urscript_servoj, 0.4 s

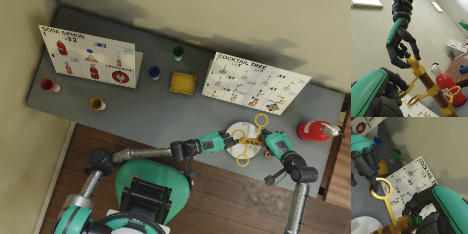R joints 123 68 -107 78 118 -71 -33, 537 -379 361, 0 0 -100, 76 65 0, 22, tips 11 28 124, 24 64 125, 7 66 124, -10 43 56, -22 42 51. L joints 56 4 -60 89 34 -30 15, 501 -259 292, 35 -61 -71, -36 61 -71, 40, tips 15 -9 124, 15 -85 125, 7 -44 74, -10 -40 66, -21 -39 59. Torso joints 321. Base. Camera 469 -32 1414, 6 1 -100, 29 -96 1
servoj([2.1387, 1.1922, -1.8693, 1.3689, 2.0546, -1.2307, -0.5725]) # right
rq_move(196) # right
set_thumb([0.011, 0.028, 0.124]) # right
set_index([0.024, 0.064, 0.125]) # right
set_middle([0.007, 0.066, 0.124]) # right
set_ring([-0.010, 0.043, 0.056]) # right
set_little([-0.022, 0.042, 0.051]) # right
servoj([0.9824, 0.0629, -1.0550, 1.5518, 0.5973, -0.5160, 0.2646]) # left
rq_move(148) # left
set_thumb([0.015, -0.009, 0.124]) # left
set_index([0.015, -0.085, 0.125]) # left
set_middle([0.007, -0.044, 0.074]) # left
set_ring([-0.010, -0.040, 0.066]) # left
set_little([-0.021, -0.039, 0.059]) # left
set_torso([0.321])
set_base([0.000, 0.000, 0.0000])

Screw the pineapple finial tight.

servoj([2.1862, 1.2428, -1.8948, 1.5025, 1.8614, -1.1537, -0.2147]) # right
rq_move(235) # right
set_thumb([0.024, 0.062, 0.108]) # right
set_index([0.021, 0.050, 0.119]) # right
set_middle([0.006, 0.049, 0.117]) # right
set_little([-0.021, 0.041, 0.051]) # right
servoj([0.9812, 0.0655, -1.0556, 1.5555, 0.5975, -0.5158, 0.2639]) # left
rq_move(151) # left
set_thumb([0.015, -0.010, 0.124]) # left
set_index([0.016, -0.081, 0.125]) # left
set_middle([0.007, -0.043, 0.073]) # left
set_base([0.000, 0.000, -0.0001])
